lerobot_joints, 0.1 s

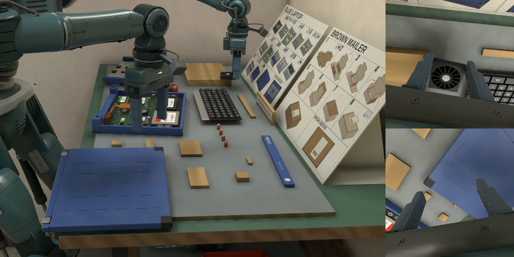R joints 83 52 -85 104 -94 90 -107, 456 -238 124, 0 0 -100, -36 -93 0, 78. L joints 94 41 -116 56 -74 72 20, 583 381 71, 1 0 -100, 15 -99 0, 49. Torso joints 421. Base. Camera 707 -1206 506, -15 92 -37, 98 17 3
{"right_j1.pos": 82.9, "right_j2.pos": 52.3, "right_j3.pos": -85.2, "right_j4.pos": 104.3, "right_j5.pos": -94.5, "right_j6.pos": 90.1, "right_j7.pos": -106.8, "right_grip.pos": 71, "left_j1.pos": 94.1, "left_j2.pos": 41.2, "left_j3.pos": -116.5, "left_j4.pos": 56.1, "left_j5.pos": -73.8, "left_j6.pos": 71.8, "left_j7.pos": 20.2, "left_grip.pos": 44, "t1.pos": 421.1, "forward.pos": 0.0, "left.pos": 0.0, "turn_left.pos": 0.0}

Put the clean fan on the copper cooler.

{"right_j1.pos": 82.9, "right_j2.pos": 52.3, "right_j3.pos": -85.2, "right_j4.pos": 104.3, "right_j5.pos": -94.5, "right_j6.pos": 90.1, "right_j7.pos": -106.8, "right_grip.pos": 71, "left_j1.pos": 98.9, "left_j2.pos": 44.1, "left_j3.pos": -117.1, "left_j4.pos": 68.2, "left_j5.pos": -76.0, "left_j6.pos": 72.9, "left_j7.pos": 29.1, "left_grip.pos": 34, "t1.pos": 421.0, "forward.pos": 0.0, "left.pos": 0.0, "turn_left.pos": 0.0}
